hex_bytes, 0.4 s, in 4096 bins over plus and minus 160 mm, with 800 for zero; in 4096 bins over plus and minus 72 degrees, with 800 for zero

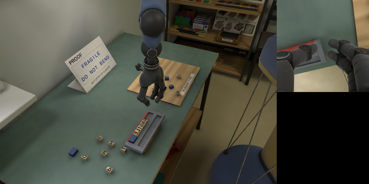R 28 682 717, -1 100 1, 75 0 66, 21, tips 0 -23 177, 15 21 178, -15 21 178. Camera 797, -3 66 75, 100 4 0

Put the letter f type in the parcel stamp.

92B9AA81A7E57DECADDCF800800800800800800800800800
